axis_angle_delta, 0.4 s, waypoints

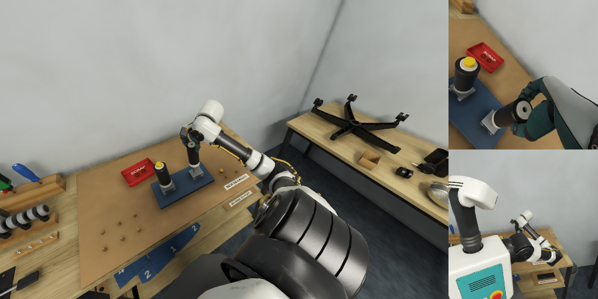R 477 -386 229, 0 0 -100, 100 -1 0, 43, tips 15 15 124, 23 73 125, 6 73 125, -10 43 56, -22 41 51. Base. Head -51 42. Camera 64 -71 701, 43 -57 -70, -78 -62 3

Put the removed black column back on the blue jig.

position: 0.0 0.0 -2.5; rotation: -0.87 -0.49 0.03 0.1; gripper: 2.8; thumb: 0.2 2.4 -0.5; index: -0.1 -1.3 -0.3; middle: 0.0 -1.2 -0.3; ring: 0.0 0.0 0.0; little: 0.1 -0.1 0.1
base: 0.0 0.0 0.0
